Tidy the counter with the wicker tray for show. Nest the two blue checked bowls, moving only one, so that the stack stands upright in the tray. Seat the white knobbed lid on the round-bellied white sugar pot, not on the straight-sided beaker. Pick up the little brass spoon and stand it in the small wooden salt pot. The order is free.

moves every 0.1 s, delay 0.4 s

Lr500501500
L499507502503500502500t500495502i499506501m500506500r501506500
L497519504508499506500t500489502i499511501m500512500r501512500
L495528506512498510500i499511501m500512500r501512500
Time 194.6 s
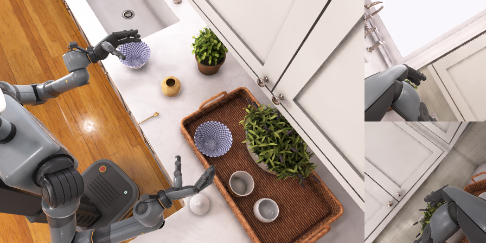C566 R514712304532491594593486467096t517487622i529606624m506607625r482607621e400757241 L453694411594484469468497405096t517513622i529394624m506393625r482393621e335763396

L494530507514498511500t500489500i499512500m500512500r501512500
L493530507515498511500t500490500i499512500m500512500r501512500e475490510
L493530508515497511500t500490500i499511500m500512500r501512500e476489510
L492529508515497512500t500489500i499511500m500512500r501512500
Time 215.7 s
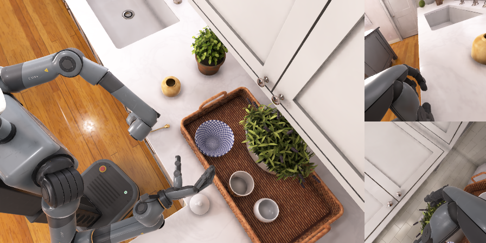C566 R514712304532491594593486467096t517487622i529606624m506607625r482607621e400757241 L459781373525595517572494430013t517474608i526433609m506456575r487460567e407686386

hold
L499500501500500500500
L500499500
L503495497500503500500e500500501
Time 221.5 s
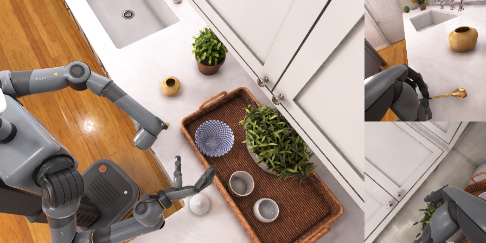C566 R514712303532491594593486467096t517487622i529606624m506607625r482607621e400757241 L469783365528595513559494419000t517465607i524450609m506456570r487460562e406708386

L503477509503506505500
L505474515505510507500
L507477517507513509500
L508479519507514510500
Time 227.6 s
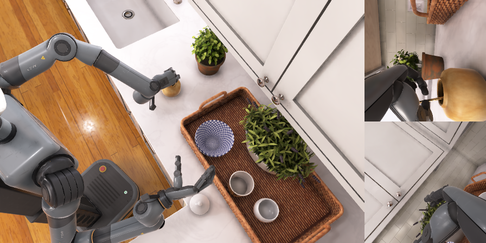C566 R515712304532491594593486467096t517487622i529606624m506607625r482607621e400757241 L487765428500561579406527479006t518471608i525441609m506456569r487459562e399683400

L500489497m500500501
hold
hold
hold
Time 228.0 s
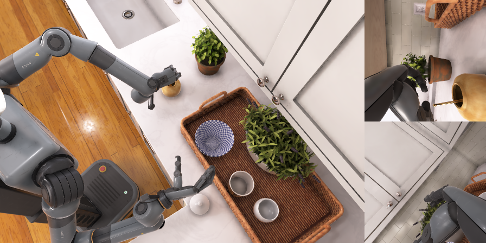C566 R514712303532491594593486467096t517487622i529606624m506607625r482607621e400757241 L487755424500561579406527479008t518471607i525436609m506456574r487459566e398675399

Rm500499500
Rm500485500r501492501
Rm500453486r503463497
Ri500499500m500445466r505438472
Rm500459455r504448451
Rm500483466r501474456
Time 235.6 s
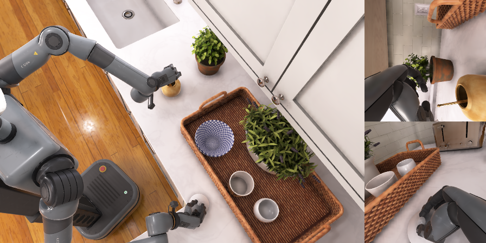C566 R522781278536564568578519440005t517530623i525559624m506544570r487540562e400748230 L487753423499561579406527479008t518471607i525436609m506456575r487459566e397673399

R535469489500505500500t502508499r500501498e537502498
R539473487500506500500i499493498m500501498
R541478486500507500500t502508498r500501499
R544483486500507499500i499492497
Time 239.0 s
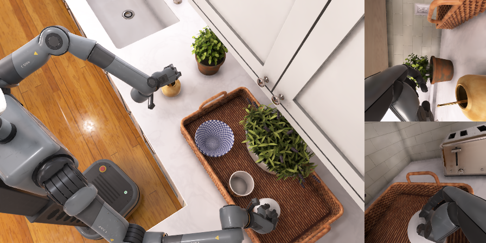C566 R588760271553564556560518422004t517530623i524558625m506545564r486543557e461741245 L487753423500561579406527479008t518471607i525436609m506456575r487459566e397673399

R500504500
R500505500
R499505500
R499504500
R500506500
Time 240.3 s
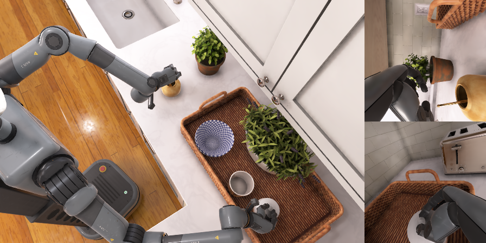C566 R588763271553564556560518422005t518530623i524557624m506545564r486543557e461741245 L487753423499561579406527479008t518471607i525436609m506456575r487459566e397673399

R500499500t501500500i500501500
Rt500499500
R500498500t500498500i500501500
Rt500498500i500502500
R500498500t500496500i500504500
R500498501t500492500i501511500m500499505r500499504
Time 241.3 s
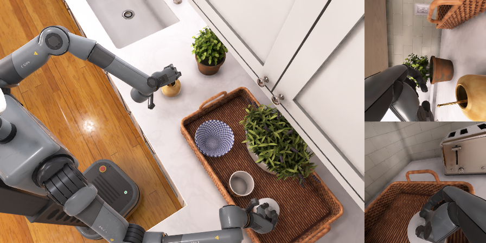C566 R588762271553564556560518422012t517525624i525562625m506545564r486543557e461741245 L487753423500561579406527479008t518471607i525436609m506456575r487459566e397673399

R483456488e494490485
R476456490m500500501e490492484
R472461494i500501500e487494484
R473470499e488495486
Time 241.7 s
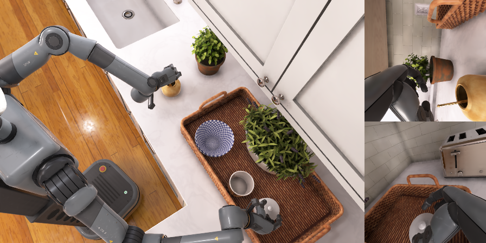C566 R587756270553564556560518422038t517509624i527582625m506543573r487540565e461739243 L487753423499561579406527479008t518471607i525436609m506456575r487459566e397673399

R478480502500500501500e490498490
R486489502
hold
hold
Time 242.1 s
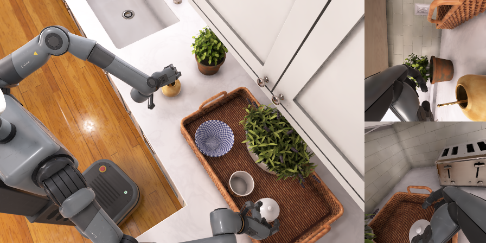C566 R577738267553564556560518422040t517508624i527584625m506543574r487541566e457736236 L487753423499561579406527479008t518471607i525436609m506456575r487459566e397673399

hold
hold
hold
hold
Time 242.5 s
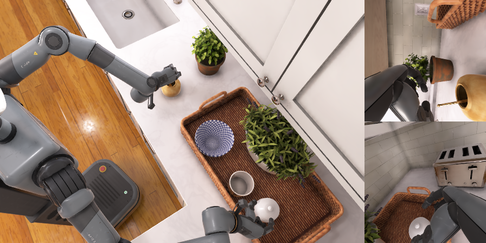C566 R572734267553564556560519422040t517508624i527584625m506543574r487541566e454735233 L487753423499561579406527479008t518471607i525436609m506456575r487459566e397673399

hold
hold
hold
hold
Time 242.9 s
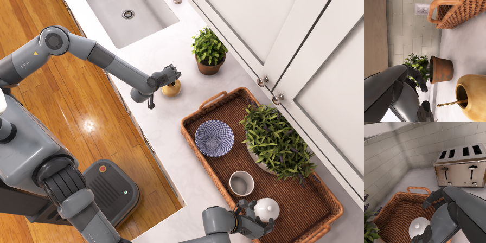C566 R572734267552564556560519422040t517508624i527584625m506543574r487541566e454735233 L487753423499561579406527479008t518471607i525436609m506456575r487459566e397673399

hold
hold
hold
hold
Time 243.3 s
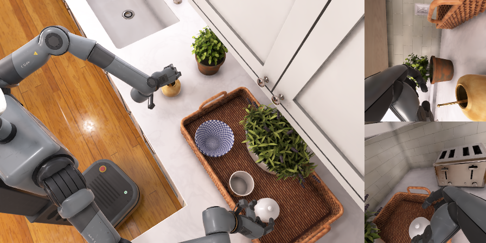C566 R572734267552564556560519422040t517508624i527584625m506543574r487541567e454735233 L487753423499561579406527479008t518471607i525436609m506456575r487459566e397673399

done
